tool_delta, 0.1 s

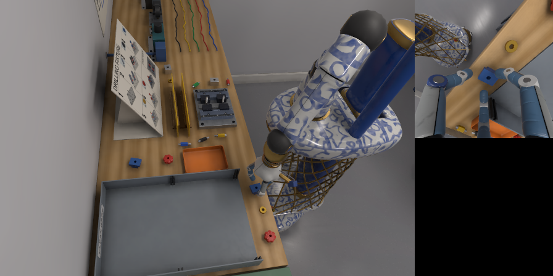R 252 867 474, 1 100 1, -95 1 -32, 48, tips 0 -32 147, 28 16 147, -27 16 147. Base. Camera 910, 6 79 61, 100 -7 0

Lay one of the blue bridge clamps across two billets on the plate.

R499502516500500500501i500500500m500499500
